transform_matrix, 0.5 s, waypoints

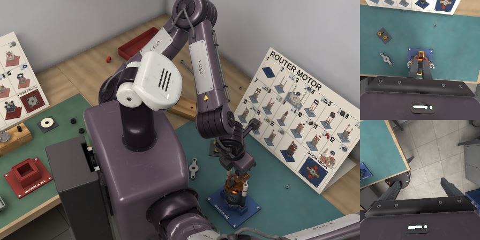R 368 -492 338, 0 0 -100, 0 -100 0, 110. L 340 -4 188, 29 8 -95, 27 -96 0, 10. Base. Camera -113 -636 1269, 25 61 -75, 92 -39 0
right matrix: 1.000 -0.001 -0.001 0.368 -0.001 -1.000 0.002 -0.492 -0.001 -0.002 -1.000 0.338; gripper: 0.110
left matrix: 0.919 0.267 0.291 0.340 0.253 -0.964 0.085 -0.004 0.304 -0.004 -0.953 0.188; gripper: 0.010
base: 0.000 0.000 0.000

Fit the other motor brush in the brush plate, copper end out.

right matrix: 1.000 -0.001 -0.002 0.368 -0.001 -1.000 0.002 -0.492 -0.002 -0.002 -1.000 0.338
left matrix: 0.916 0.268 0.298 0.359 0.254 -0.964 0.083 -0.002 0.309 0.000 -0.951 0.172; gripper: 0.000
